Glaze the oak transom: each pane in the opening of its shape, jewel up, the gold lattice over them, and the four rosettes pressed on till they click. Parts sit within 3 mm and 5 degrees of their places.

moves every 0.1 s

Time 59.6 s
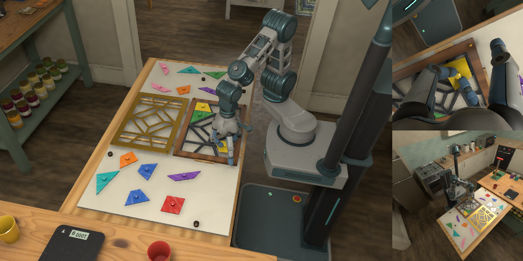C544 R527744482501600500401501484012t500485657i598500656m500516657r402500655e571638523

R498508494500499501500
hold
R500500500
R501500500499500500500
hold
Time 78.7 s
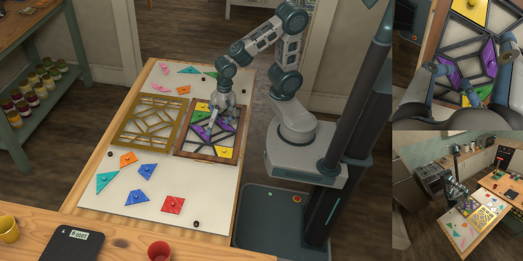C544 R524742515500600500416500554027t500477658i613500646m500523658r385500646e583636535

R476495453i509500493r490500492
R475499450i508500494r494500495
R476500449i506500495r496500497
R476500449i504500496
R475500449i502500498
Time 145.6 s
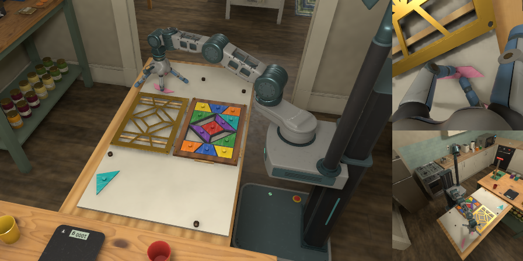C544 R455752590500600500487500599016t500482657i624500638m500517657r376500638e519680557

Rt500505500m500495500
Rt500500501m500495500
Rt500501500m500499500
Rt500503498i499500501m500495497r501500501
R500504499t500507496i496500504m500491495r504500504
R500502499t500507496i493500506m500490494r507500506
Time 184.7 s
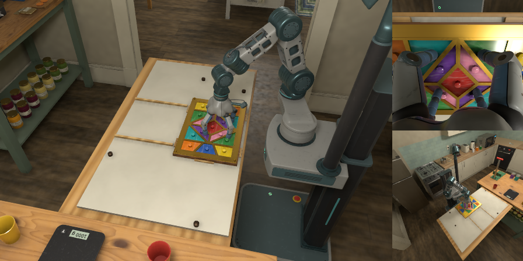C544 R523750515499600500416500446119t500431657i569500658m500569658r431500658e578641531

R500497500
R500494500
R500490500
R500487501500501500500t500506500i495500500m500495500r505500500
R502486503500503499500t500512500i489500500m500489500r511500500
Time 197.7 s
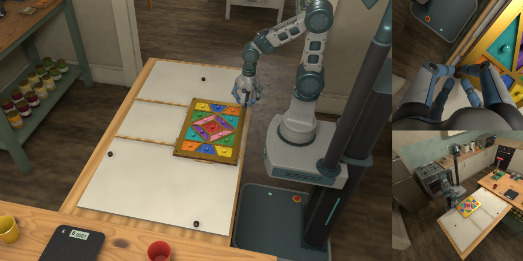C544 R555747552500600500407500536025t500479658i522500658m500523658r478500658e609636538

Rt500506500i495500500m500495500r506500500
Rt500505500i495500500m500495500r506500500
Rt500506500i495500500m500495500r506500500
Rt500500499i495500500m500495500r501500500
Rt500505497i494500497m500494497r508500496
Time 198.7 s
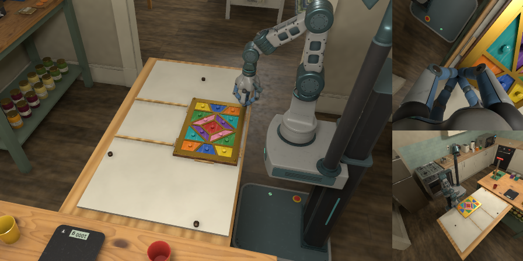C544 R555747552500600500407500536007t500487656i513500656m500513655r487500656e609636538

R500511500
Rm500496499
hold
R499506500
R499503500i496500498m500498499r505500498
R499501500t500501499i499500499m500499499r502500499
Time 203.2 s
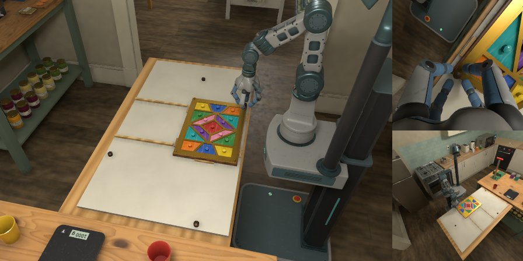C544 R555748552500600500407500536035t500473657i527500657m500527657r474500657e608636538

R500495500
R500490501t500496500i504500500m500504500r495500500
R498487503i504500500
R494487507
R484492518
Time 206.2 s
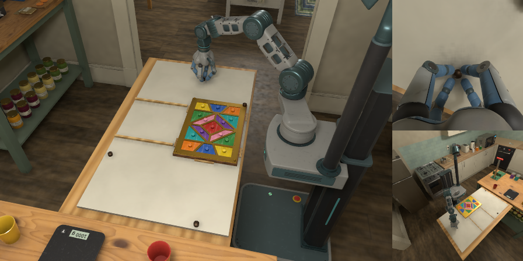C544 R508753610500600500407500536027t500478657i522500657m500524657r478500657e561661570

Rt500501500i498500500m500499500r502500500
Rt500503499i495500498m500495499r505500498
R500501500t500502499i496500498m500496499r504500498
Rt500504498i493500496m500492497r508500496
Rr507500497
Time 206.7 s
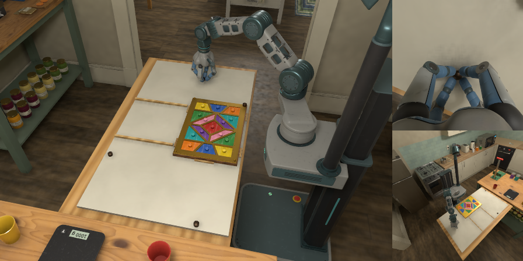C544 R508753610500600500407500536018t500481655i518500655m500518655r482500655e561661570

Rt500503499i493500497
R500499499m500496498
R499494496
R498489492
R495488479r507500497
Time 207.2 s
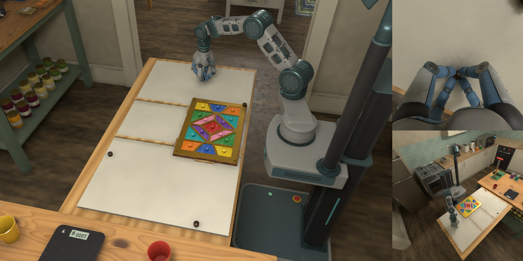C544 R507751609500600500407500536016t500482655i517500655m500517655r483500655e561660568

R491490465
R488489454
R487488450
R487488449e501490477
R487489449
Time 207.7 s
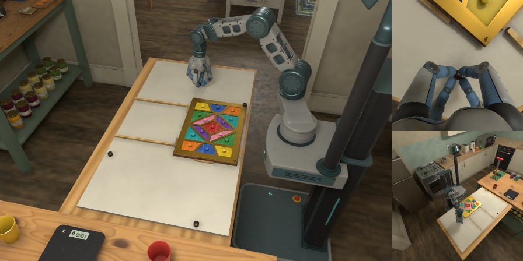C544 R501746586500600501407500536016t500482655i517500655m500517655r483500656e562653557

R488493452
R489498457
R491502468
R494504478
R498503489
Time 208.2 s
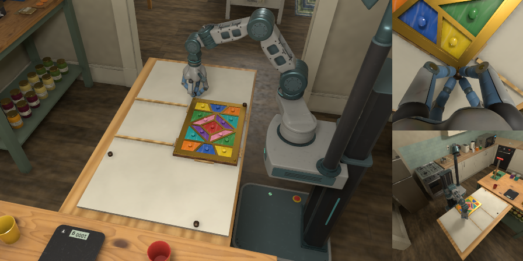C544 R496745566500600501407500537016t500482655i517500655m500517655r483500656e560650549

R499501497
hold
hold
Rm500497499
R500502500
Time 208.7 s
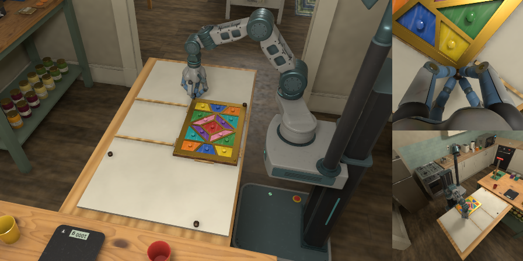C544 R496745566500600500407500536016t500482655i517500655m500517655r483500656e560650549

R500506500
R500508500m500496498
R500507500r507499497
R501506500r507499497
R500506500i494499497r507499497
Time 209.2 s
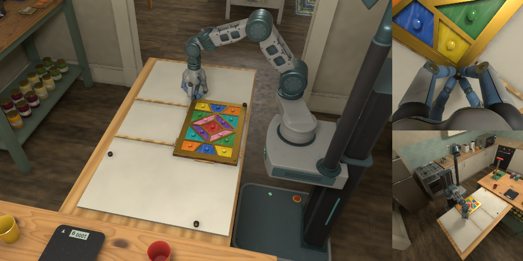C544 R496748565500600500407500536016t500482655i517500655m500517655r483500656e558651549

R500504500r507499497
R500502500r507499497
Ri494499498m500497499r507499497
Ri494499498r507499497
Ri494499498r507499497
Rt500505498i490499495m500493497r510499495
R500503500t500512494i480499488m500483490r520499488
R500504500t500518489i471499481m500474483r529499480
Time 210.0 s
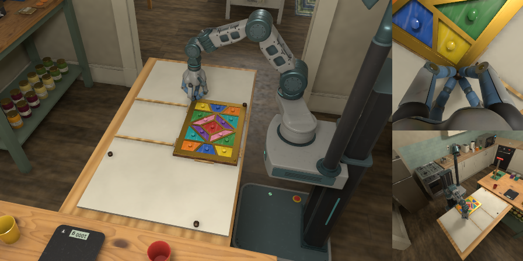C544 R496749565500600500407500536014t500483655i517500655m500516654r484500655e558651549

R500507500i471499481r529499480
R500508500t500517490i472499481r529499481
R500509500i472499482r528499481
Ri472499482r528499481
Rm500475483
hold
R500510500
hold
R500506500
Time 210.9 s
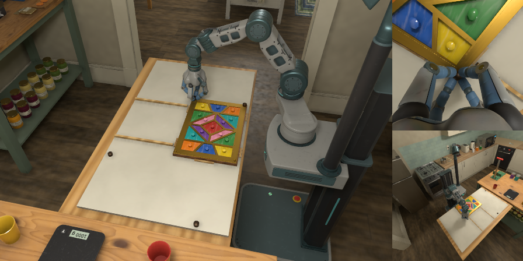C544 R496749565499600500407499536013t500484654i516500654m500516654r484500655e558651549

R500502500
R500499500
R500498500
R500498500
hold
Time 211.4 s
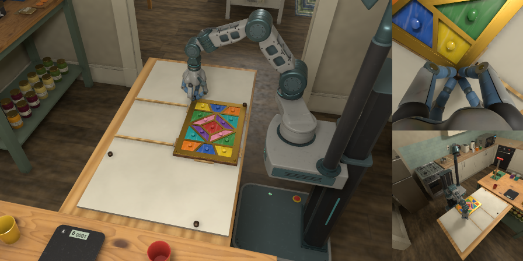C544 R496749565500600500407500536013t500483654i516500655m500516654r484500655e558651549

hold
hold
R500497500t500513494i478500487m500480489r522500487
R500494500t500510495i482500490m500485491r518500490
R500491500t500508497i485500493m500488494r514500493
R500491500t500506497i488500494m500490495r512500494
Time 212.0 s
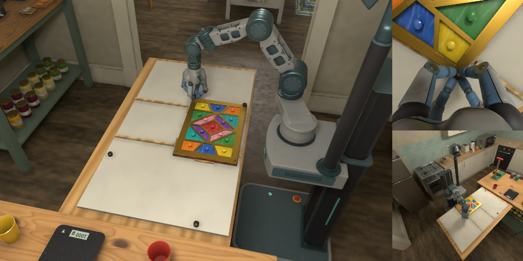C544 R496747565500600500407500536014t500483655i517500655m500516654r484500655e559650549

Rt500505498i489500495m500492496r510500495
R500498500t500505498i490500495m500493497r509500496
Rt500504498i491500496m500494497r508500496
Ri492500496m500495497
Rt500503498r508500496
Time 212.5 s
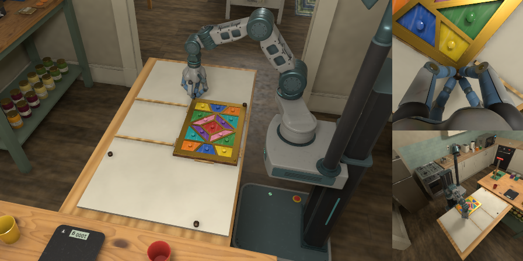C544 R496745565500600500407500536016t500482655i517500655m500517655r483500655e559650548

R500502500i493500497m500495498r507500497
R500506500t500503499
R500508500m500496498
R500508500
R500506500
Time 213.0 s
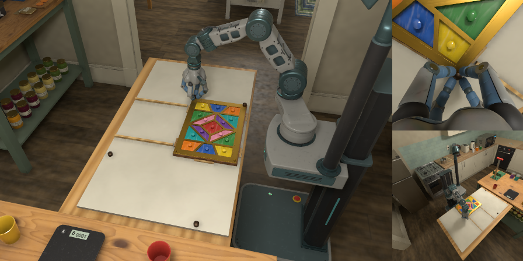C544 R496748565500600500407500536016t500482656i517500656m500517655r483500656e558650549

R500505500r506500497
R500504500
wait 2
Rt500502499i497500498m500498499r503500498
Rt500499500i501500500m500500501r500500501
Rt500498500i502500500m500502500r498500500
Rt500496500i504500500m500504500r496500500
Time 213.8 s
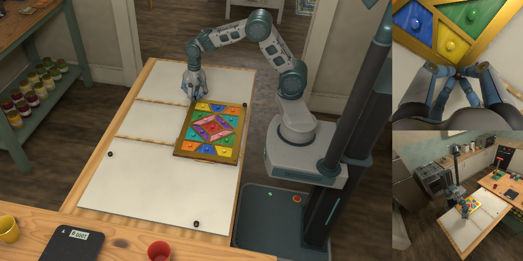C544 R496749565500600500407500536019t500481655i519500656m500518655r481500656e558651549

Rt500491501i510500501m500510500r490500500
Rt500488502i513500502m500510502r489500501
Rt500487502i514500502
Rt500489502i512500502m500505502
R501499499t500491502i509500502r498500501
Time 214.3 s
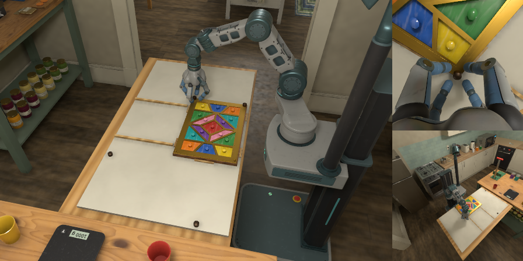C544 R496749565500600500407500536042t500468657i532500657m500529657r470500657e558651549

R501495499t500495501i504500501m500501500
R500494500t500504499i494500498m500495498r505500498
R500496500t500510497i486500496m500490496r510500496
Rt500504500i496500500m500502501r499500500
Rt500500501i499500500m500501500r500500501
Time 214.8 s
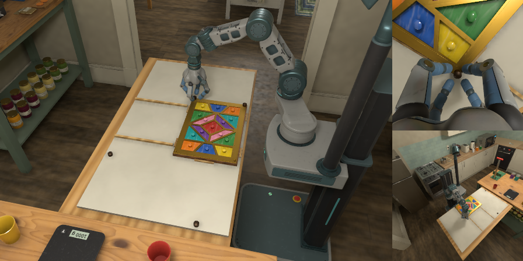C544 R496747565500600500407500536036t500471656i527500656m500525656r474500655e559650549

Ri504500502m500507502r494500502
Rt500504500i498500501m500498501r502500501
Rm500498501r503500501
hold
Ri497500499m500497499r503500499
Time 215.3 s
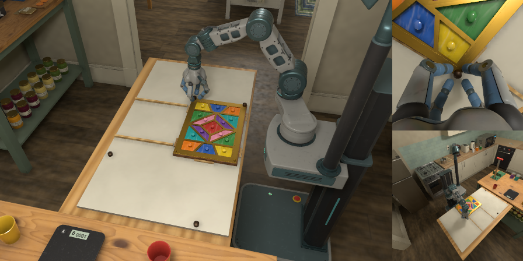C544 R496747565500600500407500536033t500474657i526500657m500526657r475500657e559650549

Rt500508496i487500494m500487494r513500494
Rt500502499i496500498m500496498r505500498
Rt500507497i489500495m500489495r512500495
Rt500509496i485500493m500485493r515500492
Rt500511495i484500492m500484492r516500491
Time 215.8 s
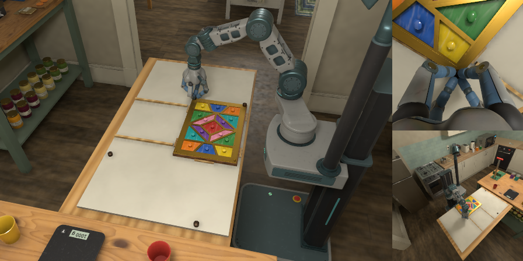C544 R496747565500600500407500536009t500484652i511500651m500512651r489500651e559650549

Rt500494503i507500504m500507504r492500504
Rt500494506i513500507m500512507r487500507
hold
Rt500500502
Rt500504500m500503501
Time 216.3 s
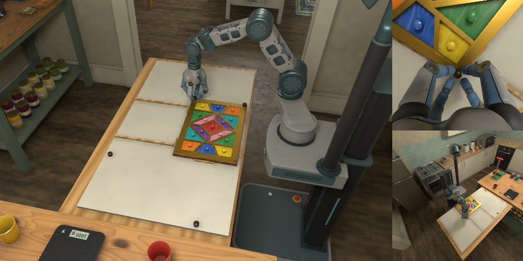C544 R496747565500600500407500536024t500480657i523500657m500522657r477500657e559650549

Rt500505500r499500500
Rt500505500
Rt500505500
Rt500502498i495500498m500495498r505500498
Rt500504497i492500497m500491497r509500497
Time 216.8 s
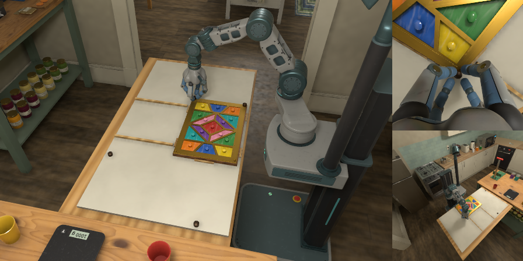C544 R496747565500600500407500536018t500485657i522500657m500521657r479500657e559650549

Rt500504497i491500497m500491497r509500497
hold
Ri497500499
R499501501
R499504501
R500506500e500505501
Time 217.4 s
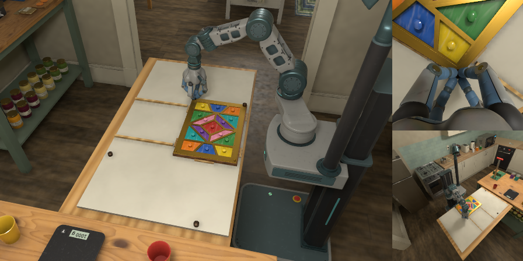C544 R496747565500600500407500536009t500487656i515500654m500515655r486500654e559650549

R500508500
R500510500
Rt500502500
hold
R499505501
R499502501
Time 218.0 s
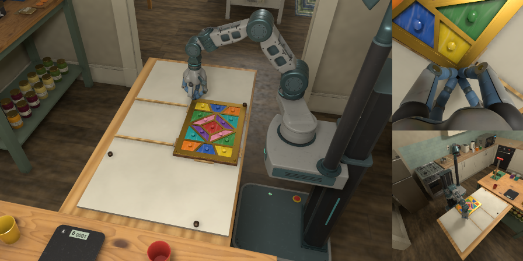C544 R496748565500600500407500536009t500487656i515500654m500515654r486500654e559651549

R499500500t500501500
R499499500t500499500i501500500m500501500r499500500
Rt500497499i503500500m500503500r497500500
Rt500495499i506500500m500506500r494500500
R500503500t500489501i507500502m500508502r492500502
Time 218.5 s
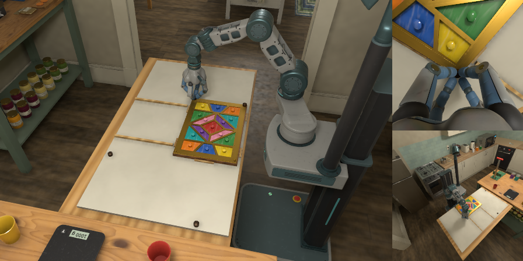C544 R496747565500600500407500536014t500484655i517500654m500517655r484500654e559651549

R500505500i507500502m500508502r492500502
R500504500i506500502m500506502r494500502
R500502500i505500502r495500502
Rm500503501
hold
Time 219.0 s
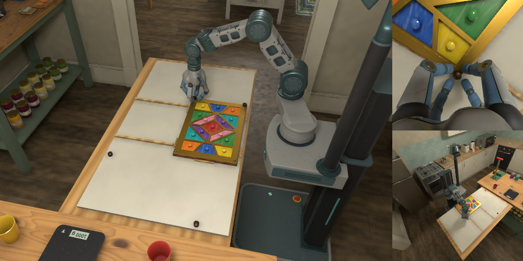C544 R496749565500600500407500536032t500474657i525500657m500526657r474500657e559651549

hold
Rt500504500i496500500m500496500r504500500
hold
Ri496500500m500496500r505500500
Rt500504500i496500500m500496500r505500500
Ri496500500m500496500r505500500
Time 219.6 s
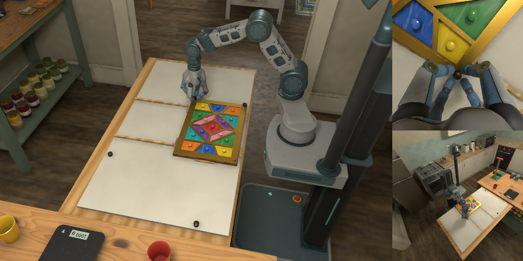C544 R496749565500600500407500536024t500479657i521500657m500522657r479500657e559651549

Rt500504500i496500500m500496500r505500500
Rt500504500i496500500m500496500r505500500
Rt500499500i496500500m500496500r500500499
Ri501500500m500496500r500500499
Rt500504498i494500497m500495497r508500496
Rt500511495i485500492m500486492r518500492
